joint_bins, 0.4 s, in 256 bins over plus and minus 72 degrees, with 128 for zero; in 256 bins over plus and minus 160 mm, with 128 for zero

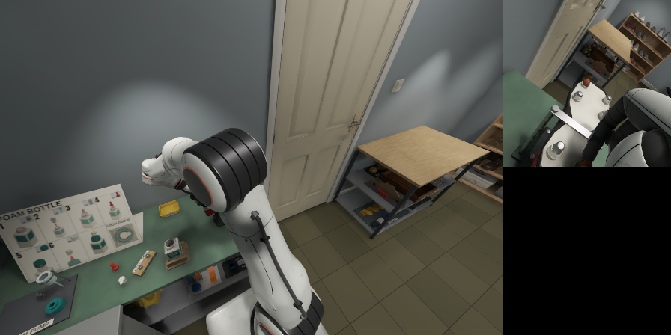R joints -21 21 106 -64 91 103, 554 39 201, -1 -5 -100, -5 -100 5, 2, tips 27 48 155, 26 79 157, 9 64 89, -15 61 79, -32 60 72. Torso joints 559. Base. Camera 16 118 835, 67 -36 -65, -47 -88 0

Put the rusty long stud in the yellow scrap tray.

130 108 156 120 80 114 0 128 128 128 128 128 128 128 128 128 128 128 128 128 128 128 128 128 128 128
